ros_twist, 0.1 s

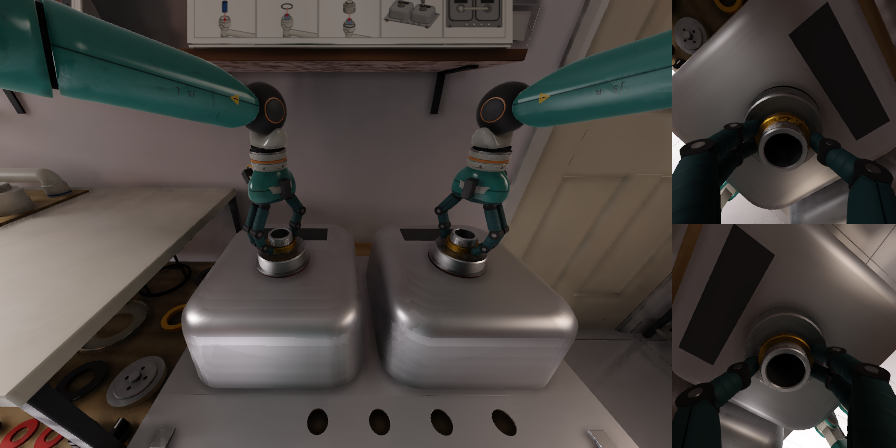R 578 -255 15, -1 -1 -100, -80 -60 1, 51, tips 0 -34 145, 12 34 146, -12 34 146. L 580 114 14, 0 1 -100, 77 -64 0, 50, tips 0 34 145, 12 -32 146, -12 -34 146. Base. Head 0 30. Camera 199 1 268, 87 0 -50, 0 -100 0

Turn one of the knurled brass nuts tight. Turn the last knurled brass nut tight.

right_twist: {linear: {x: -0.006, y: -0.010, z: -0.001}, angular: {x: -0.04, y: -0.04, z: -1.93}}
right_gripper: {position: 0.037}
right_thumb: {thumb_x: 0.000, thumb_y: 0.000, thumb_z: 0.000}
right_index: {index_x: 0.000, index_y: 0.000, index_z: 0.000}
right_middle: {middle_x: 0.000, middle_y: 0.000, middle_z: 0.000}
left_twist: {linear: {x: -0.007, y: -0.003, z: -0.010}, angular: {x: 0.03, y: -0.08, z: -2.00}}
left_gripper: {position: 0.035}
left_thumb: {thumb_x: 0.000, thumb_y: 0.000, thumb_z: 0.000}
left_index: {index_x: 0.000, index_y: 0.000, index_z: 0.000}
left_middle: {middle_x: 0.000, middle_y: 0.000, middle_z: 0.000}
cmd_vel: {linear: {x: 0.000, y: 0.000}, angular: {z: 0.00}}
head: {pan: 0.00, tilt: 0.00}
